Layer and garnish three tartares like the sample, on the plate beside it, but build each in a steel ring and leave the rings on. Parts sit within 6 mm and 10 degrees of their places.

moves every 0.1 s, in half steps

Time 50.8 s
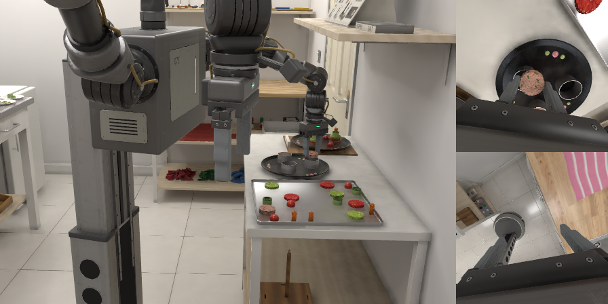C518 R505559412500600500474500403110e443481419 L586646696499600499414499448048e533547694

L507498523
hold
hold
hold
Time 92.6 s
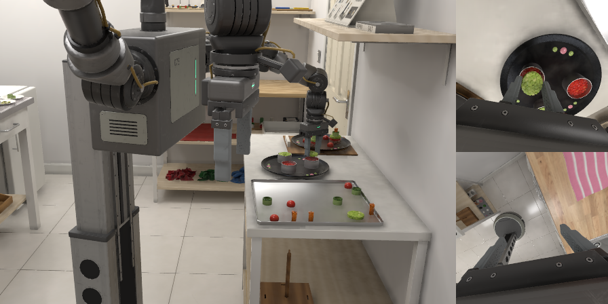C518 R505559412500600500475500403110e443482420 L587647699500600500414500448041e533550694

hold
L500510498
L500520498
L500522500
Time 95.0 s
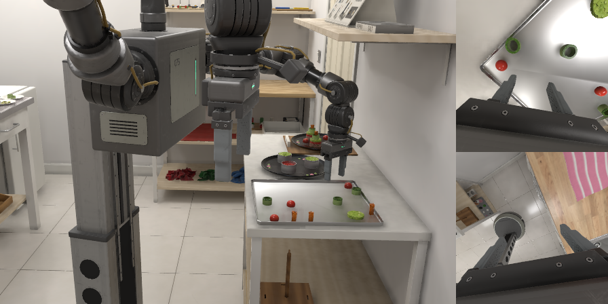C518 R505559412500600500475500403110e443482420 L596647633500600500422500437063e554554672

L514504383500492500500
L514506383500494500500
L515504381500494500500
L515504381500492500500
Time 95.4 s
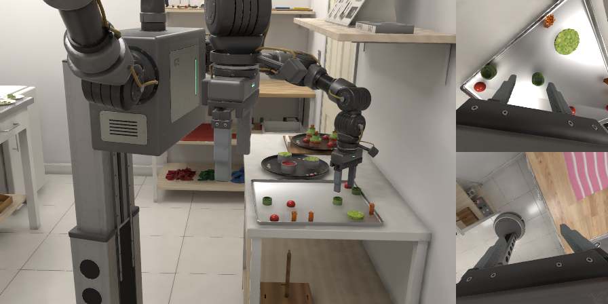C518 R505559412500600500475500403110e443481420 L599648613500600500425500434063e563557655

L514506385500492500500e535502399
L513506395498492500500e530492405
L511504411498494500500e522490418
L508502436500494500500e511500441
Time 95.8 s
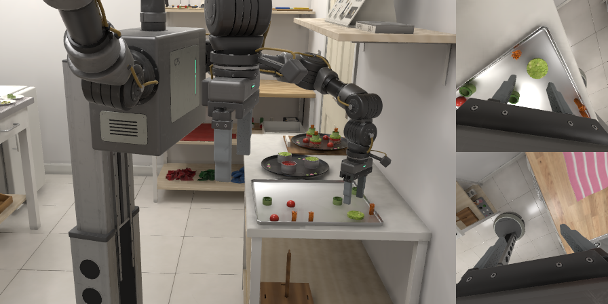C518 R505559412500600500475500403110e443481420 L601649592500600500429500430063e569556637

L505502456500496500500
L505500478
L501500492
hold
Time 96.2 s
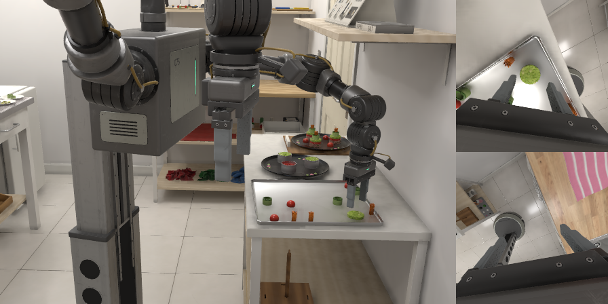C518 R505559412500600500475500403110e443482420 L602650586500600500430500428063e570557631

hold
hold
L503516504
L507532507
L505544507
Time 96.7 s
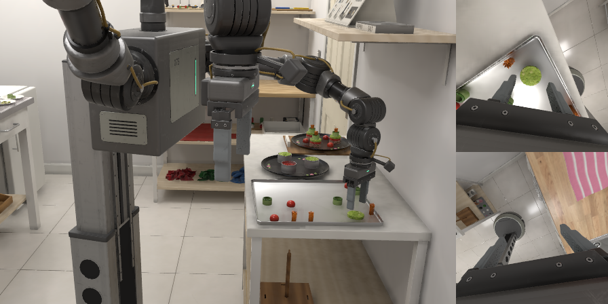C518 R504559412500600500475500403110e443482420 L603652586500600500430500429063e570559631

L504544502500500500497
L500538502
L500528500
L500514500500500498497
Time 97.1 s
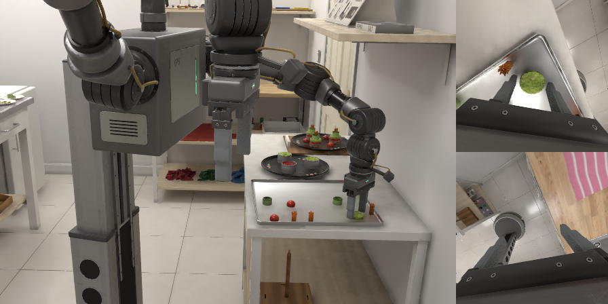C518 R505559412500600500475500403110e443482420 L603660587500600500430500429060e569563629

hold
L500500500500500500497
hold
L500498500500500500497
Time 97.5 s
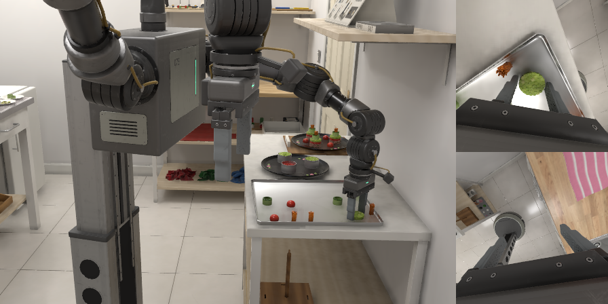C518 R505559412500600500475500403110e443482420 L603661587500600500430500429055e569564629

hold
L500500500500498500497
hold
L498500500500500500500
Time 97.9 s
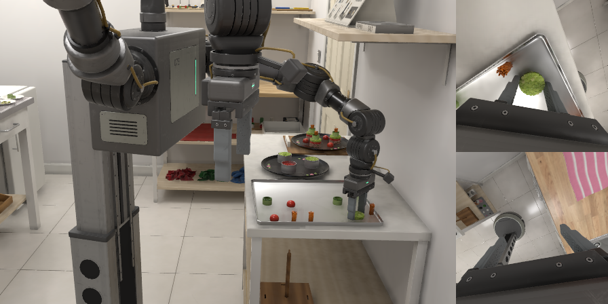C518 R505559412500600500475500403110e443482420 L603660587500600500431500428049e569564629

L500500500500502500497
hold
L500496500
L500476500500498500497
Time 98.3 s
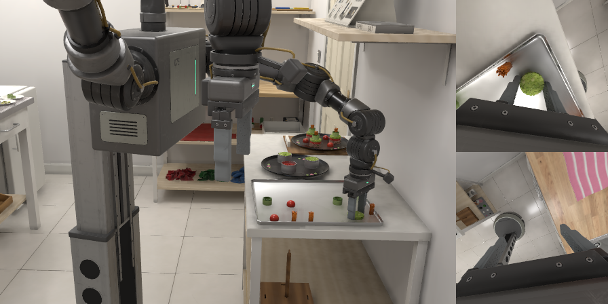C518 R505559412500600500475500403110e443482420 L603660587500600500430500429047e569564629

L500452502
L500432502
L495426511
L483442536500502500497e498456550
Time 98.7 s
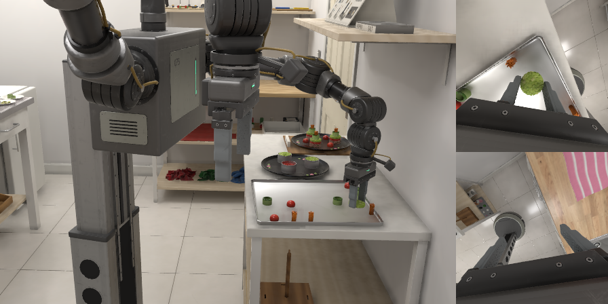C518 R505559412500600500475500403110e443482420 L603649587500600500431500428045e570557632

L474466567500500500496e491456573
L462490594500500502508e478468596
L456500611e471482605
L454502615500500502508
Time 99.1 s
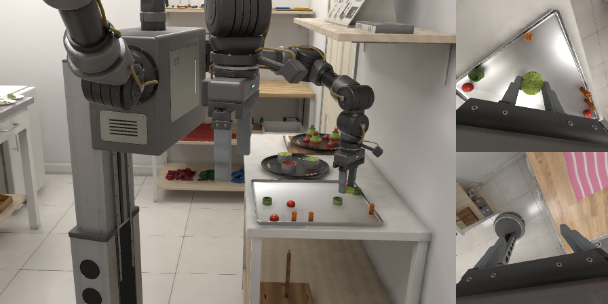C518 R505559412500600500475500403110e443481420 L596645603500600500430500428042e566551649

L451504617500500500500
L452502613
L452504613
L454502615
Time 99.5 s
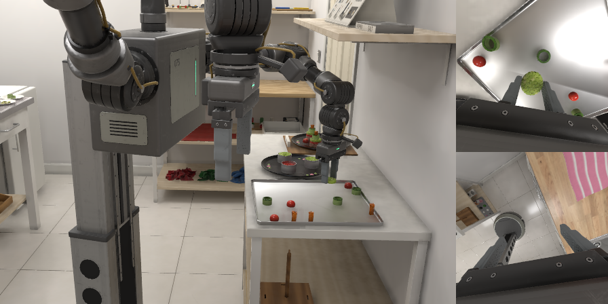C518 R505559412500600500475500403110e443482420 L587645626500600500430500428042e556551671

L454502615
L454504613e429488582
L454504615e424492577
L454504611e419498573
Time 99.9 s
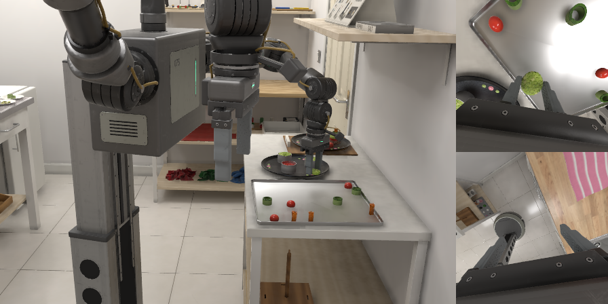C518 R505559412500600500475500403110e443482420 L579646645500600500430500428041e541549687

L454502615e413498570
L452504615e418494560
L454502613
L459502600
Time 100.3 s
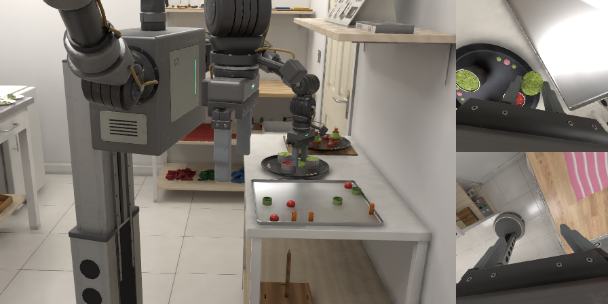C518 R505559412500600500475500403110e443482420 L569647670500600500430500428041e525548700

L465502588
L474502563
L482502544
L491500521
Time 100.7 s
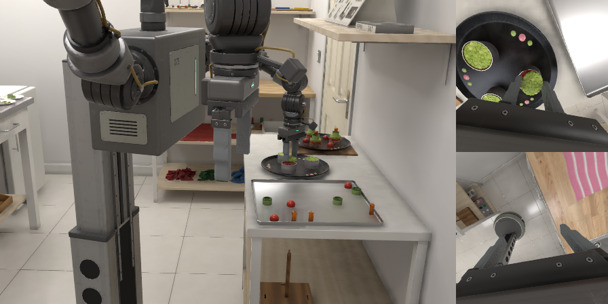C518 R504559412500600500475500403110e443481420 L563647683500600500430500428041e515547705

L497500508
hold
hold
L500510500
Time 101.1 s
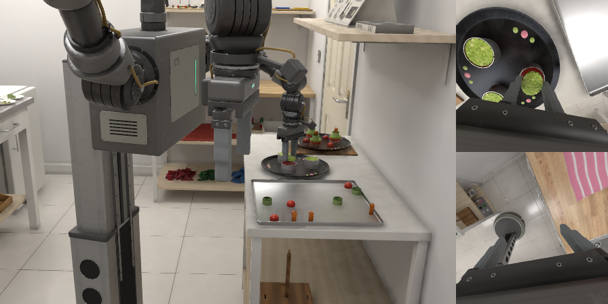C518 R505559412500600500475500403110e443481420 L563647685500600500430500428041e514547705

L500518500
L500522500
L500518500500500500519
hold
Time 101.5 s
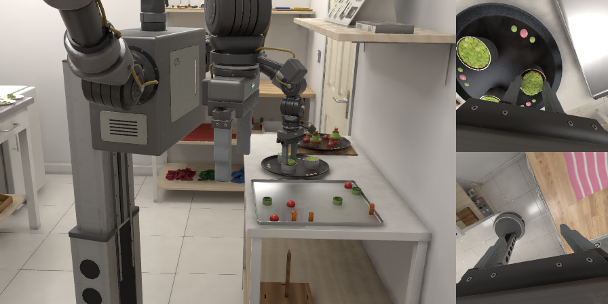C518 R505559412500600500475500403110e443481420 L563651685500600500430500428041e516548704

hold
hold
hold
hold
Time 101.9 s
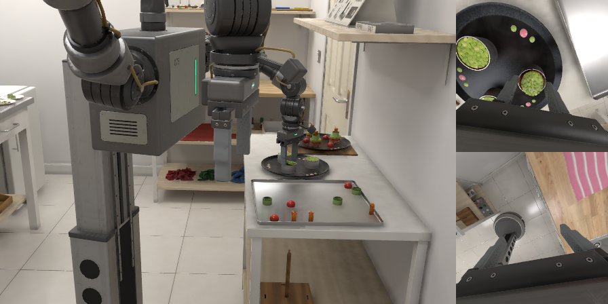C518 R505559412500600500475500403110e443481420 L563651685500600500430500428054e516548704

hold
hold
L500498498
L502484496
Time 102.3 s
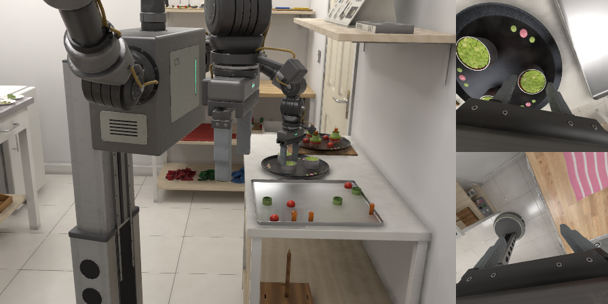C518 R505559412500600500475500403110e443481420 L563651685500600500430500428060e516548704

L511470493
L531472478500496500500
L553486460500492500497
L574502443500486500500
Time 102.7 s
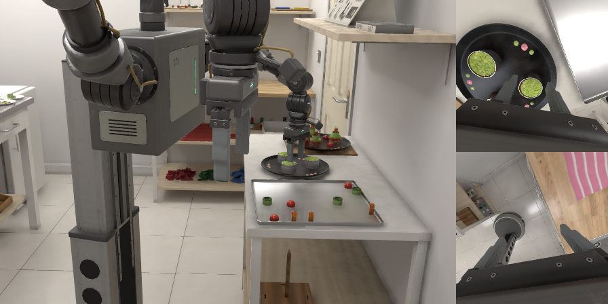C518 R504559412500600500474500403110e443481420 L570647680500600500433500426057e520548703

L582510436500482500497
L587512430500478500500e592510439
L587512432500478500497
L589512432500478500500
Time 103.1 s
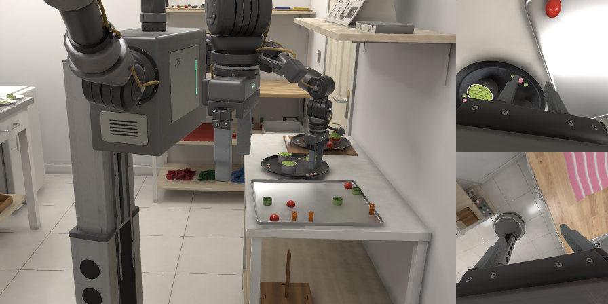C518 R505559412500600500475500403110e443482420 L587649666500600500444500417051e537550691

L585514434500478500497
L587514432500478498500
L582512436502480498497
L574512443500480500500
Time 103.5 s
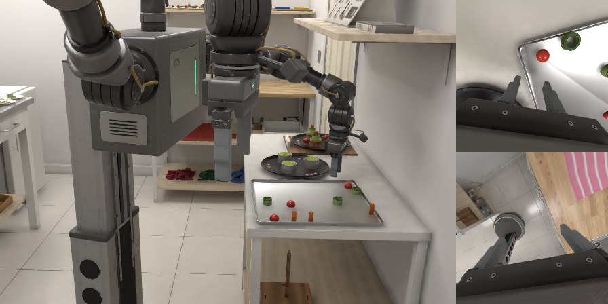C518 R505559412500600500475500403110e443482420 L603652654500600500457500410045e551554676

L562508451500480500497
L547506465500482498500
L531504476500486498497
L513504490
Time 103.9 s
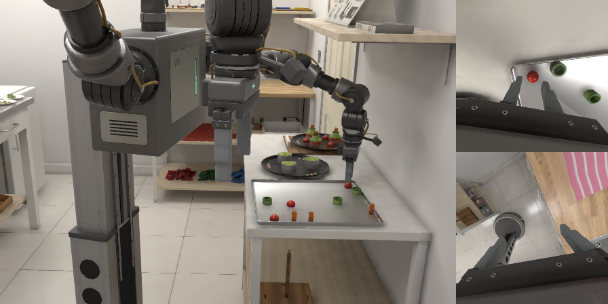C518 R505559412500600500475500403110e443482420 L611653647500600500466500406039e559557664

L504502497
hold
hold
hold
L500516500500500500497
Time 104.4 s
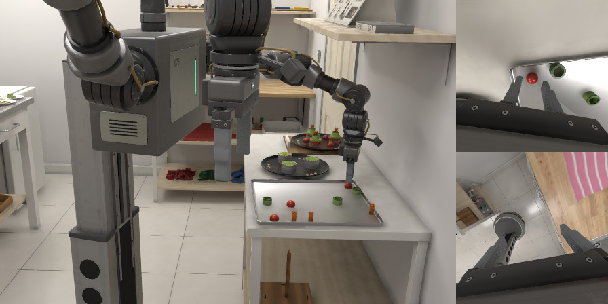C518 R505559412500600500475500403110e443482420 L612653647500600500467500406039e559558663

L500530500500500500496
L498536500
L500528500
L498518502500500500497
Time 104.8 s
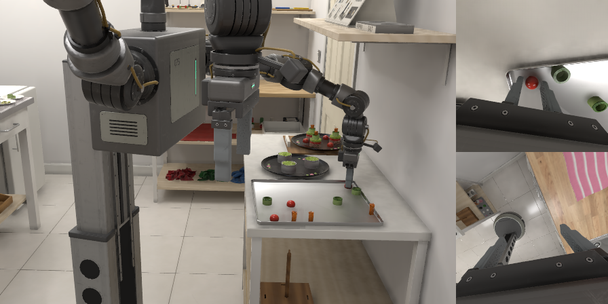C518 R505559412500600500474500403110e443482420 L612659647500600500467500406035e560561661

hold
L500500500500500500497
hold
L500500500500500500497
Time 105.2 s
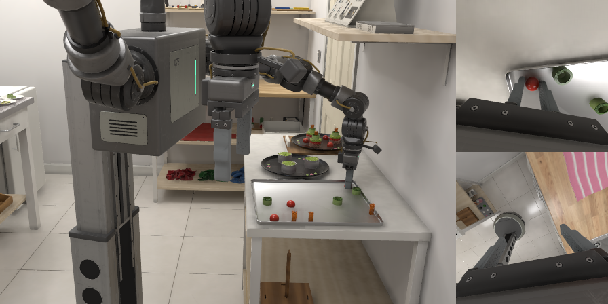C518 R505559412500600500475500403110e443482420 L612660647500600500467500406029e560562660

L500500500e500492500
hold
L500496500
L500478500500500500497
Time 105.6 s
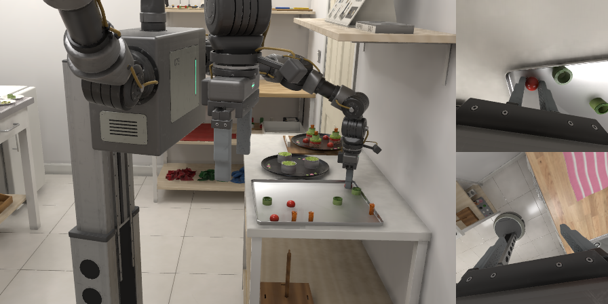C518 R505559412500600500475500403110e443482420 L612660647500600500467500406027e560561660

L500454500500500500496
L500434500500504500509
L497428506500510500497
L487446527500516500496
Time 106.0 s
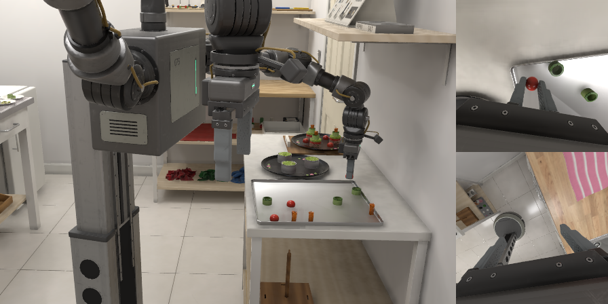C518 R505559412500600500475500403110e443482420 L612649647500600500465500407025e559554664

L473470555500520500509
L459492584500522500500
L454498599500522500500
L448500608500522500500
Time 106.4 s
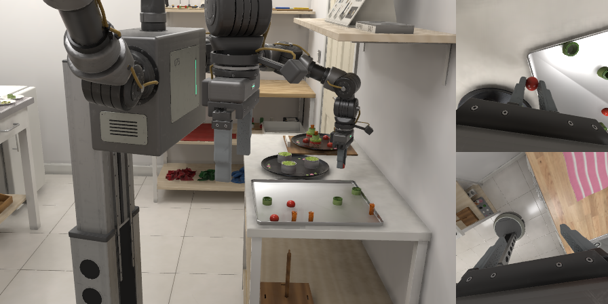C518 R505559412500600500475500403110e443482420 L606645658501600500453500412025e551551676

L447498606500522500500
L447498606500522500500e442484561
L449500607502522500500
L449500605502524502500
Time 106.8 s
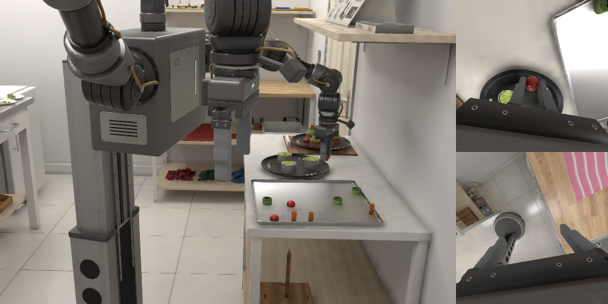C518 R505559412500600500475500403110e443482420 L596645679501600500441500419025e540548688

L449500607500524502500
L447500606500522500500
L449500605500522500500
L452502593502522500500
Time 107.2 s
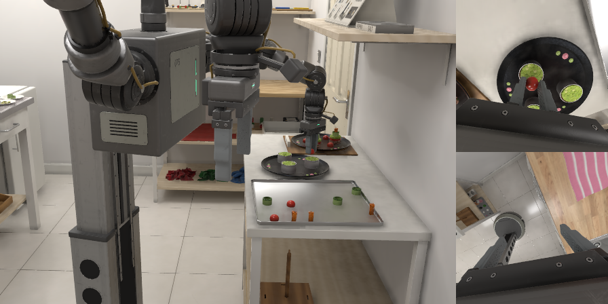C518 R505559412500600500475500403110e443482420 L585645702500600500427500431025e530548696

L462508578500522500500
L476526551500522500500
L489542527500522500500
L497548508502520500500
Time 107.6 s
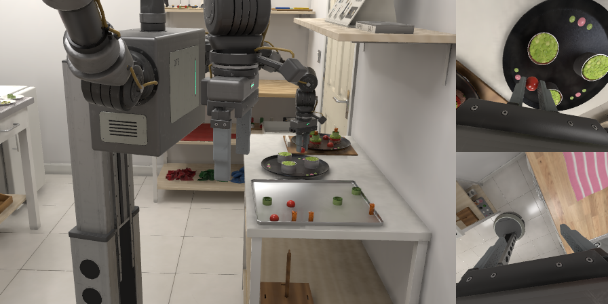C518 R504559412500600500474500403110e443482420 L579650714500600500418499443025e528550698

L500540500500514498500
L502522498500508498500
hold
hold
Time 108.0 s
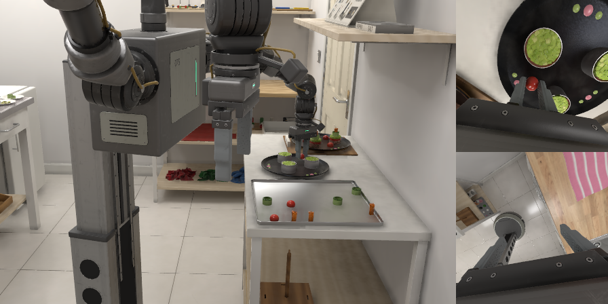C518 R505559412500600500475500403110e443482420 L579655714500600500414500449025e529552697

hold
L500500500
L500506500
L498514500
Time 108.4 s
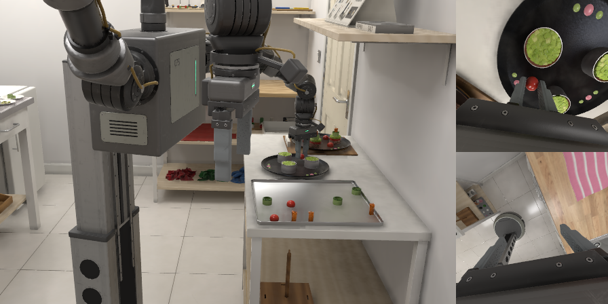C518 R505559412500600500475500403110e443482420 L579656714500600500414500449025e529552697

L498520500
L500518500
L500514500500500500511
hold
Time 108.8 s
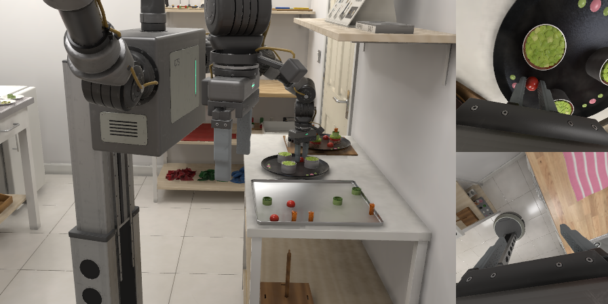C518 R505559412500600500475500403110e443482420 L579659714500600500414500449032e530554696

hold
hold
L500488500
L500466500
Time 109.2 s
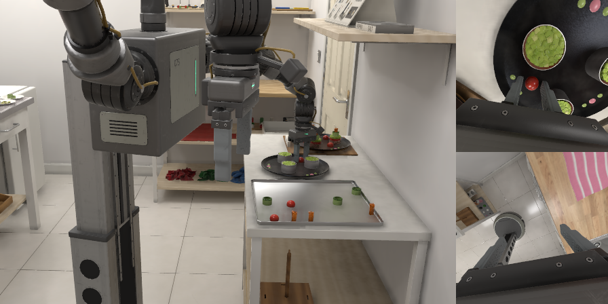C518 R505559412500600500475500403110e443482420 L579658714500600500414500449036e530554696

L500444498
L499430496e482462518
L495438479
L490460452
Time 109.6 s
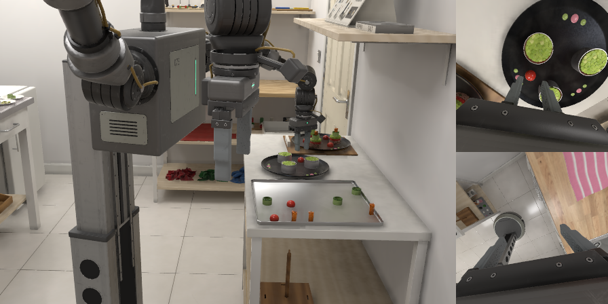C518 R505559412500600500474500403110e443482420 L579646712501600500414500449036e526548699

L482486421
L478500401
L475506390
L474510386
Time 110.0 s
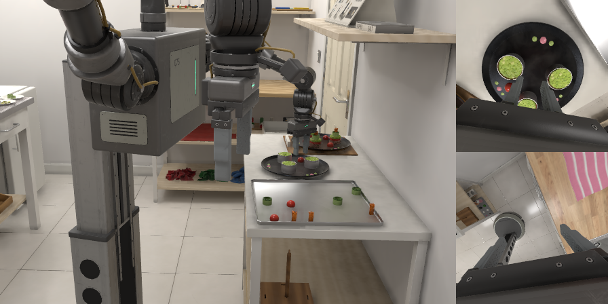C518 R505559412500600500475500403110e443482420 L574645692500600501414501449036e522547702

L474510386
L476510384
L476510384e532500482
L474512384e541500475
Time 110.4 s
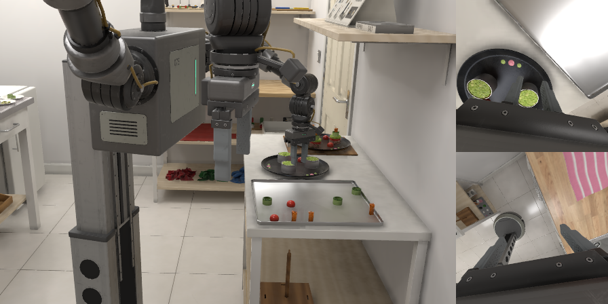C518 R505559412500600500474500403110e443482420 L570648670500600501414501449036e525547700

L474510386
L474510386
L474510386
L474510384
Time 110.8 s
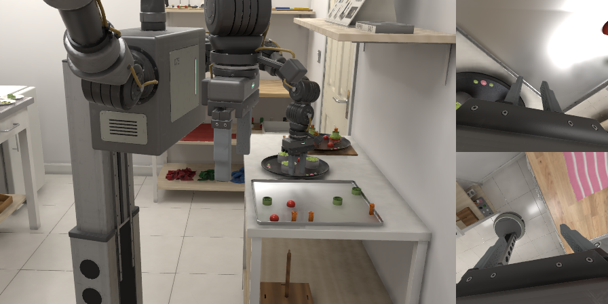C518 R505559412500600500475500403110e443481420 L565650648501600500414501449036e535549693

L474512386e568514440
L476510386e571516428
L476510386e572516420
L476510386e569520414
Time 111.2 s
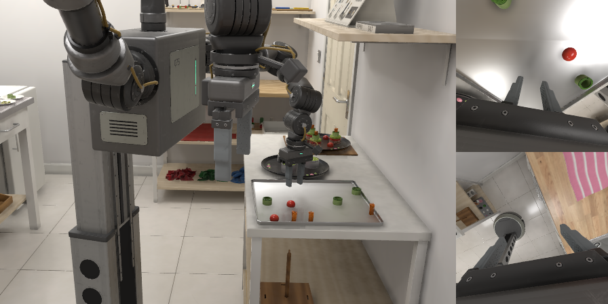C518 R505559412500600500475500403110e443482420 L560652625501600500414501449036e549552680

L477510394e563518411
L477508409
L483506429
L488504446
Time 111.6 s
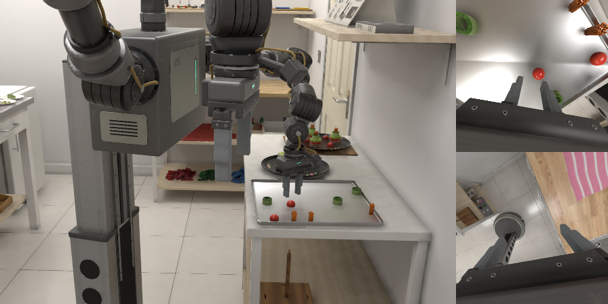C518 R505559412500600500475500403110e443482420 L556653608500600500414500449036e559556663

L494504469
L497502488
L498500498
hold
hold
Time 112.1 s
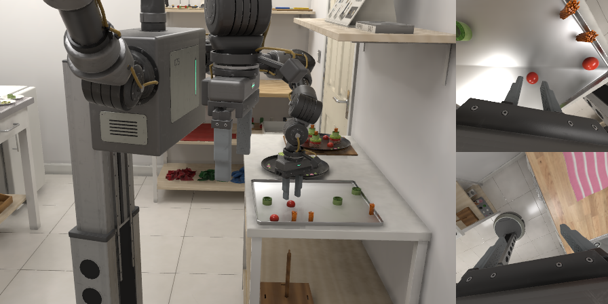C518 R505559412500600500475500403110e443482420 L555654606500600500414500449036e561557659

L500516500
L500530498500500500497
L498536498
L500526498
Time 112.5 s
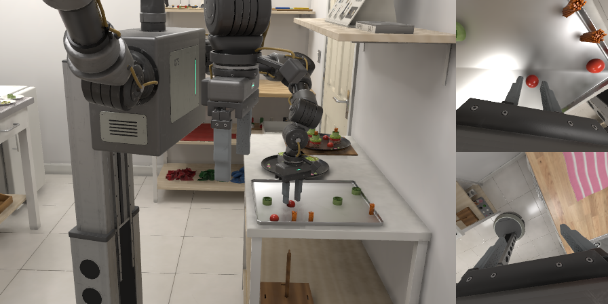C518 R505559412500600500475500403110e443482420 L555658605500600500414500449033e561560658

L500516500500500500497
hold
hold
L498498500500500500497
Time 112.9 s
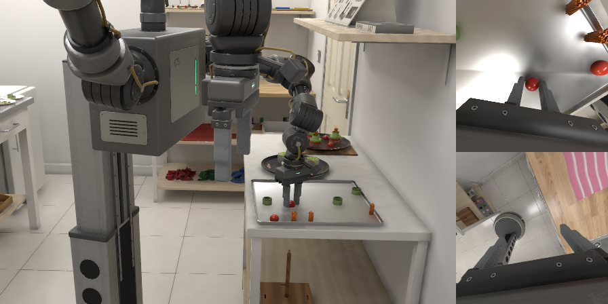C518 R505559412500600500475500403110e443482420 L555660605500600500414500449030e561561658

hold
L500500500500500500497
hold
L500496500
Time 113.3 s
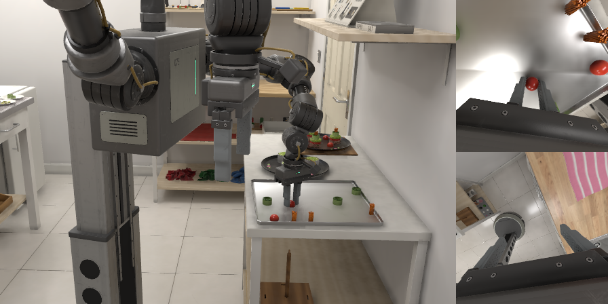C518 R505559412500600500475500403110e443482420 L555660605500600500414500449025e561561658

L500476500
L500450500
L502432502
L501428510e500446516
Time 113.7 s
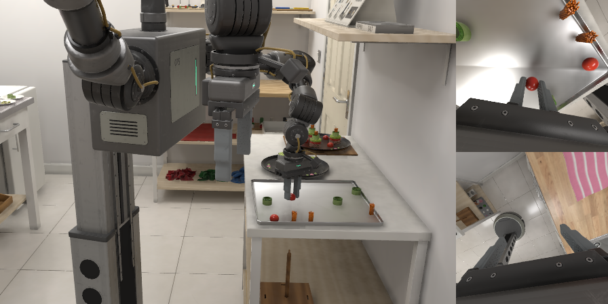C518 R505559412500600500475500403110e443482420 L555652605500600500414500449025e561556659

L499448540e482458544
L497474572e463470574
L497496604
L499498619
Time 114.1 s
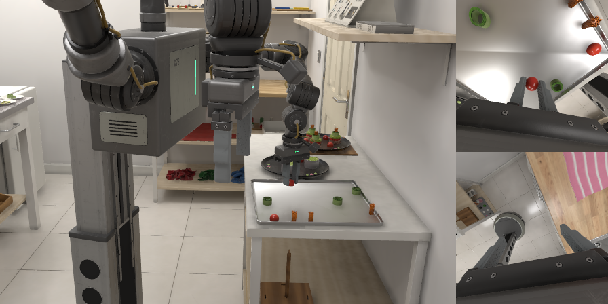C518 R505559412500600500475500403110e443482420 L555645617500600500414500449025e555550672

L498500627
L497500625
L497500625
L497500623
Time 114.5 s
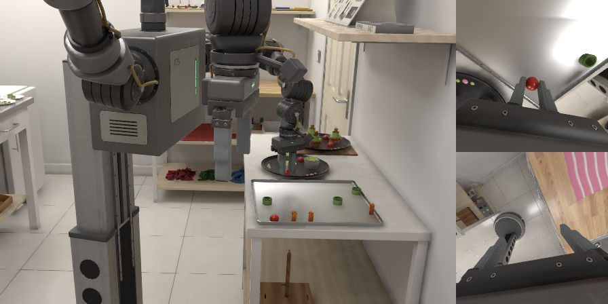C518 R505559412500600500475500403110e443482420 L555645642500600500414500449025e536548692

L499500625
L499500625
L499500625
L499500623
